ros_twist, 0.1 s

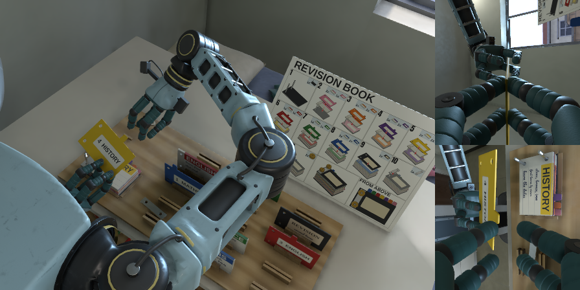R 422 9 207, -52 31 -80, 82 -8 -57, 16, tips 19 -16 131, 19 16 130, -19 17 131, -19 -17 131. L 319 42 142, 81 -33 49, 52 0 -85, 0, tips 18 5 130, 19 -7 131, -19 -6 131, -19 6 130. Base. Camera -67 -373 897, 60 24 -77, 47 -88 9

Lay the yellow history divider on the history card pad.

right_twist: {linear: {x: 0.079, y: -0.091, z: -0.059}, angular: {x: -0.30, y: -0.58, z: 0.10}}
right_gripper: {position: 0.017}
right_thumb: {thumb_x: 0.000, thumb_y: 0.000, thumb_z: 0.000}
right_index: {index_x: 0.000, index_y: 0.000, index_z: 0.000}
right_middle: {middle_x: 0.000, middle_y: 0.000, middle_z: 0.000}
right_ring: {ring_x: 0.000, ring_y: 0.000, ring_z: 0.000}
left_twist: {linear: {x: 0.044, y: 0.021, z: -0.036}, angular: {x: -0.10, y: 0.63, z: 0.31}}
left_gripper: {position: 0.000}
left_thumb: {thumb_x: 0.000, thumb_y: 0.000, thumb_z: 0.000}
left_index: {index_x: 0.000, index_y: 0.000, index_z: 0.000}
left_middle: {middle_x: 0.000, middle_y: 0.000, middle_z: 0.000}
left_ring: {ring_x: 0.000, ring_y: 0.000, ring_z: 0.000}
cmd_vel: {linear: {x: 0.000, y: 0.000}, angular: {z: 0.00}}
